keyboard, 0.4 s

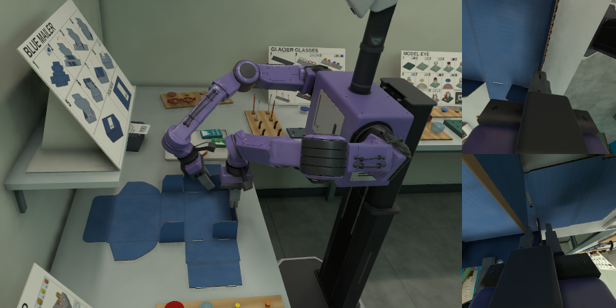R -16 802 1042, 54 84 7, -13 0 99, 28. L 67 769 906, 0 100 0, 99 0 13, 2. Base. Camera 1661, 4 54 84, 100 -8 0

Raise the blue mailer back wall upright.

R> a27 r51 s2 k4 q12 j3 L> d2 f3 w1 e1 x2
